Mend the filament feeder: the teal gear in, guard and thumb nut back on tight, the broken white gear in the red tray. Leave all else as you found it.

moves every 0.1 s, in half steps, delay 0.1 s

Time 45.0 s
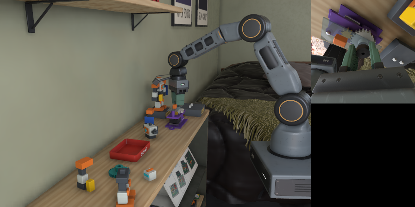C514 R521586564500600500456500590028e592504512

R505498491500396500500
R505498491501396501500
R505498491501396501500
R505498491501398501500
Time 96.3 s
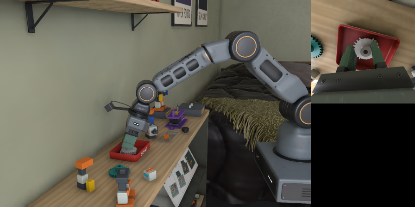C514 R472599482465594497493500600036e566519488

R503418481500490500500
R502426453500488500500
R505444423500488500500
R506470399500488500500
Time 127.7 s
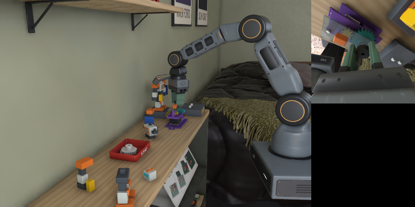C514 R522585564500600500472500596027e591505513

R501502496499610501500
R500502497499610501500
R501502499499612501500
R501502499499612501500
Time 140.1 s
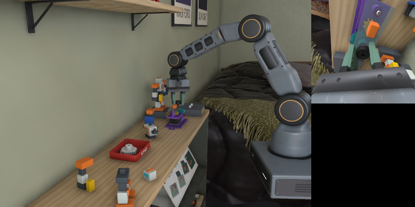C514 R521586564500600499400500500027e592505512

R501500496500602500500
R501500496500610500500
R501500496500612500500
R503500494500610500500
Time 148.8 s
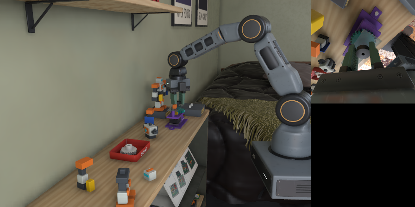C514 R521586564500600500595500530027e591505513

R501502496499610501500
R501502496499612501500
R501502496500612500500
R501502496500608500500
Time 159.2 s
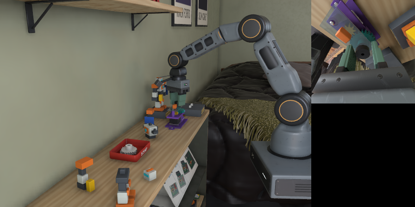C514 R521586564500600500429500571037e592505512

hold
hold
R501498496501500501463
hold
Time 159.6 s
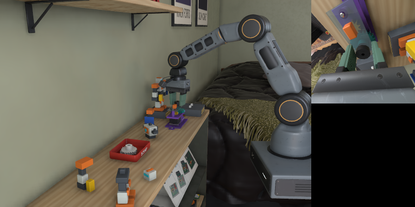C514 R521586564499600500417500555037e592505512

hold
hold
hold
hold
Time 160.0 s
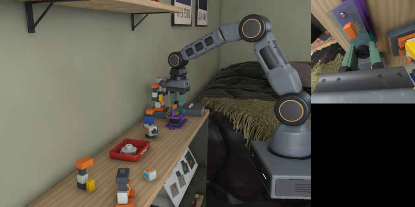C514 R521586564499600500417499555028e592504512

R503500497500506500500
R503500497500532500500
R501500496500562500500
R501502496499586499500
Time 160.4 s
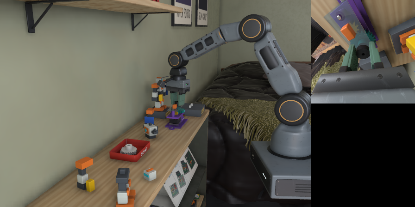C514 R521586564499600500427499568028e592504512

R501502496499602499500
R501502496497608500500
R501502496497608500500
R501502496497608500500
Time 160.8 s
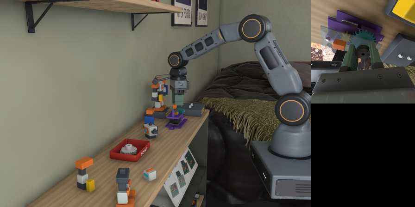C514 R521586564499600501502499600028e592505512

R501502496497606500500
R501502496497590500500
R501502496497574500500
R501502496499568501500
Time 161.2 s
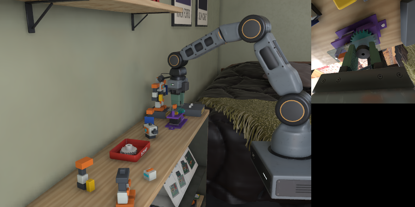C514 R521586564500600501558499581028e591505513

R501502496499568501500
R501502496499568501500
R501500496499568501500
R501500496499570501500
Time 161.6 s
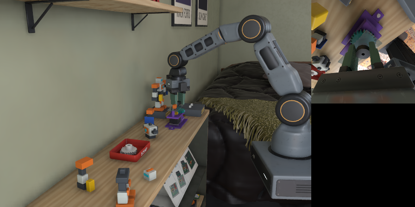C514 R521586564500600501589500546028e591505513

R501500496499570501500
R501500496499562501500
R501500496499552501500
R503500494500534500500
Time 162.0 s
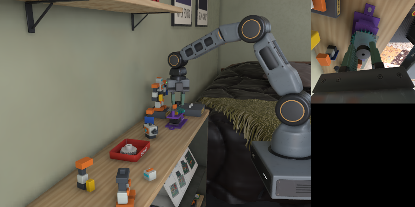C514 R521586564500600500600500504029e591505513

hold
hold
hold
R500500494500518503500
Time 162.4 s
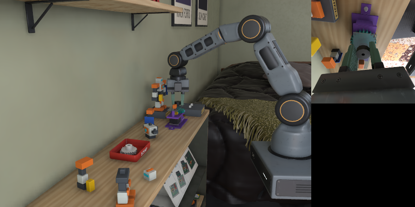C514 R521586564500600500600500494029e591505513

R500500494500536503500
R500500494500550500500
R501500496500556500500
R501500496500558500500
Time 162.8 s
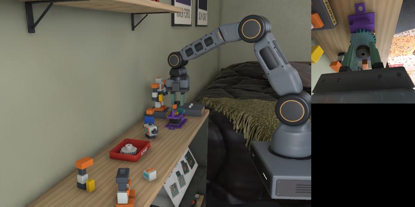C514 R521586564500600500595500467027e591505513

R501500499500560500500
R501500499500558500500
R503500497500548500500
R501500496501532501500
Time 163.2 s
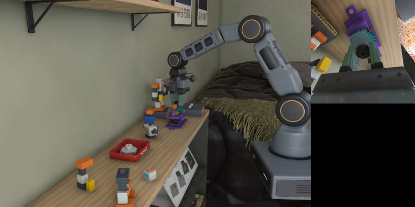C514 R521586564500600500577500436027e591505513

hold
hold
R503500497500506500511
hold
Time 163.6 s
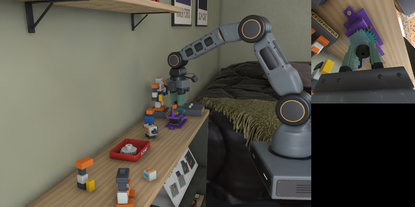C514 R521586564500600500571500430027e591505513

hold
hold
hold
R503498497
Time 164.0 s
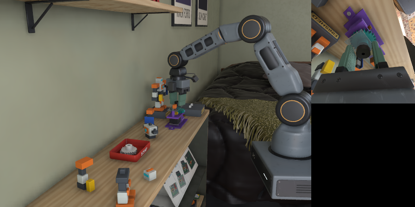C514 R521586564500600500570500429038e591505513

R503490497
R503476494
R504464493501498501500
R511458491503488503500
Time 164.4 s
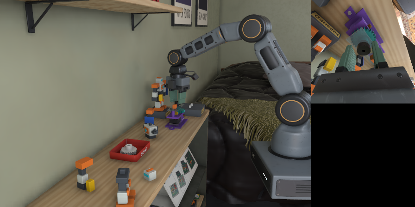C514 R521583564500600500570500428038e592505513

R519460485506478505522
R523462481507472507500
R525464479509468505500
R525466479509466505500
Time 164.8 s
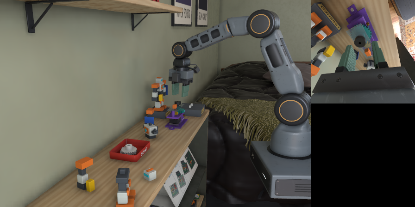C514 R524575562496600503581505441041e598501508

R522468479509466505500
R522468482509466505500
R522468482509466505500
R519470485506470505500
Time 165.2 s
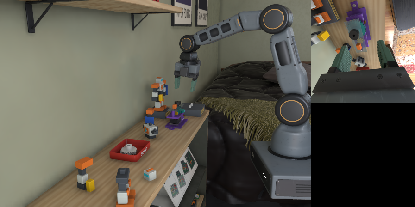C514 R530566558489599509594513468060e608497501

R517476488506474505500
R511486494503482503500
R504496498501490501500
hold
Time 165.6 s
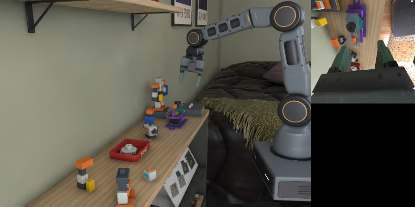C514 R533562555485598510597517482060e611497500

hold
R492510514
hold
hold
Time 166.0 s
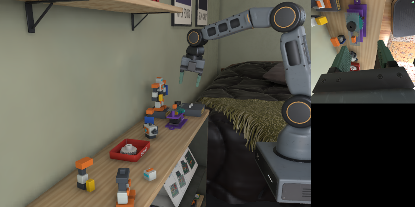C514 R532563557485598509597516482060e608497502

hold
hold
R507496490
hold
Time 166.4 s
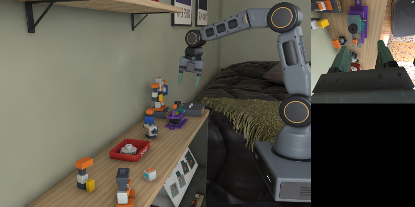C514 R532563557485598509597516482060e608497502

hold
hold
hold
hold
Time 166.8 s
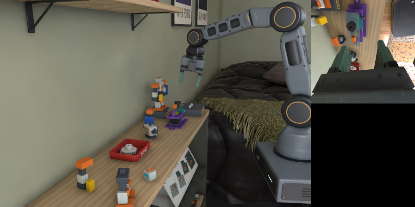C514 R533562556485598510597517482060e608497502

hold
hold
hold
hold
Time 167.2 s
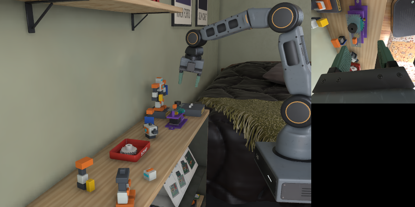C514 R532563557485598509597516482060e607498503

done
